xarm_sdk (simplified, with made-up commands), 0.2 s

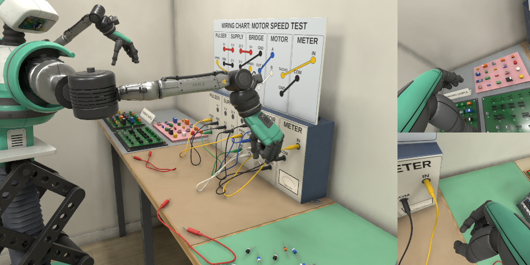R 383 -698 171, 12 29 -95, 28 -93 -25, 8, tips 15 31 124, 16 63 125, 7 44 74, -10 41 66, -21 39 60. L 512 113 353, 0 0 -100, -100 0 0, 96, tips 15 12 123, 21 -106 124, 4 -106 125, -13 -107 122, -28 -104 102. Base. Camera -320 -1164 510, 67 67 -31, 70 -71 -1
right.set_servo_cartesian([382.9, -697.5, 170.7, -165.4, -11.3, 14.1])
right.set_gripper_position(67)
right.move_thumb(15.4, 30.9, 124.2)
right.move_index(15.5, 63.2, 125.1)
right.move_middle(6.7, 43.9, 74.5)
right.move_ring(-10.2, 40.6, 65.9)
right.move_little(-21.1, 38.8, 59.7)
left.set_servo_cartesian([511.9, 112.8, 352.8, -179.9, -0.2, -90.0])
left.set_gripper_position(850)
left.move_thumb(15.1, 12.0, 123.1)
left.move_index(21.1, -105.7, 124.2)
left.move_middle(4.0, -106.2, 125.3)
left.move_ring(-12.5, -106.9, 121.6)
left.move_little(-28.1, -104.4, 102.2)
base.move(0.0, 0.0, 0.0)

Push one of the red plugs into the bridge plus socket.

right.set_servo_cartesian([355.2, -693.1, 153.8, -167.3, -10.6, 28.6])
right.move_thumb(15.6, 30.5, 124.0)
right.move_index(15.5, 63.1, 125.1)
right.move_middle(6.6, 43.9, 74.6)
right.move_ring(-10.3, 40.9, 65.4)
right.move_little(-20.8, 38.8, 59.7)
left.set_servo_cartesian([511.9, 112.8, 353.2, -179.9, -0.2, -90.0])
